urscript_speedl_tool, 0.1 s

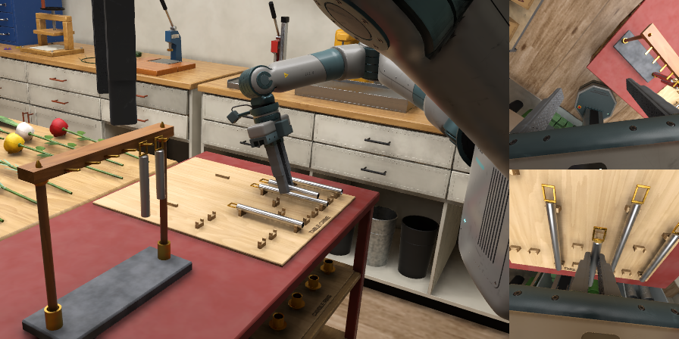R 98 483 1189, 31 93 -19, 50 1 87, 14. L -144 132 564, 0 100 0, -35 0 94, 128. Base. Camera 550, 2 35 94, 100 -5 0

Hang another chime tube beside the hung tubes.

speedl(in_tool([-0.027, -0.207, -0.066, 0.00, 0.72, -0.01]), a=5) # right
rq_move(254) # right
speedl(in_tool([0.000, 0.000, 0.000, 0.00, 0.00, 0.00]), a=5) # left
rq_move(0) # left
set_base([0.000, 0.000, 0.00])
